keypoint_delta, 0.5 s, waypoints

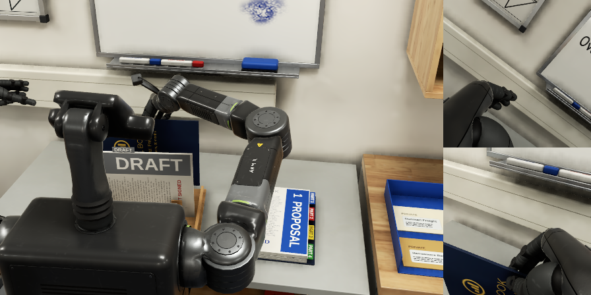R -225 704 1350, -50 86 11, 3 -11 99, 0, tips 15 41 124, 22 54 125, 4 53 124, -13 51 122, -28 51 109. L -509 572 1265, 85 30 43, 44 1 -90, 96, tips 15 12 123, 21 -106 124, 4 -106 125, -13 -107 122, -28 -104 102. Base. Camera 1823, 0 50 86, 100 1 0

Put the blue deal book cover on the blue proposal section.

R561409516500496460498503461t506540476i497477488m501491495r501492497l501498499 L500500499 B500500500
